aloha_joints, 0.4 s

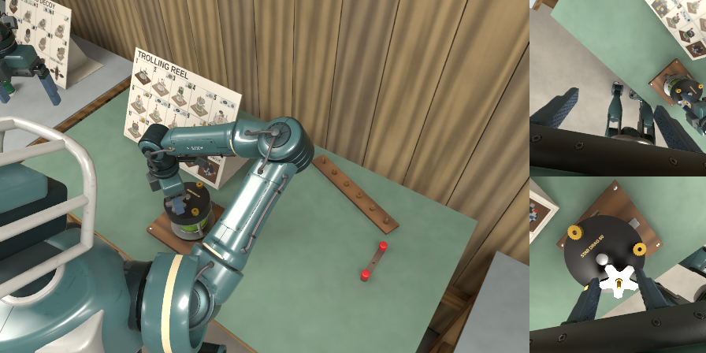R joints 119 30 -113 117 -71 72 137, 370 -88 160, 0 0 -100, -85 -53 0, 51. L joints 147 33 -122 81 -46 102 -140, 438 209 414, -1 0 -100, 0 -100 0, 110. Torso joints 371. Base. Camera -223 -403 990, 64 9 -77, 11 -99 -3
[2.566, 0.572, -2.126, 1.414, -0.794, 1.782, -2.450, 1.00, 2.069, 0.524, -1.976, 2.045, -1.236, 1.262, 2.397, 0.46, 0.371, 0.000, 0.000, 0.000]

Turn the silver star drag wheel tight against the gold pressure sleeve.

[2.566, 0.570, -2.125, 1.413, -0.794, 1.783, -2.450, 1.00, 2.111, 0.506, -2.024, 2.047, -1.212, 1.231, 2.900, 0.41, 0.371, 0.000, 0.000, 0.000]
